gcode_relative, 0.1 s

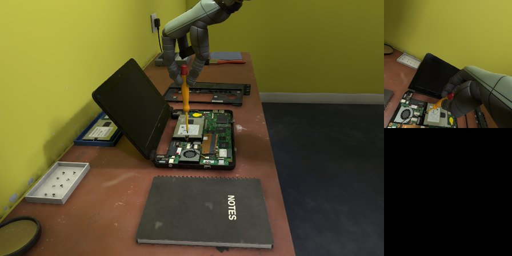R 269 471 170, 3 6 -100, 30 95 7, 4, tips 21 45 148, 32 66 149, 8 69 149, -14 52 67. Camera -289 379 359, 86 13 -49, 13 -99 -4

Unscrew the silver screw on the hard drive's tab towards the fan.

G91 G1 X-0.4 Y0.2 Z0.1 A0.0 B0.0 C-5.3 S0.0
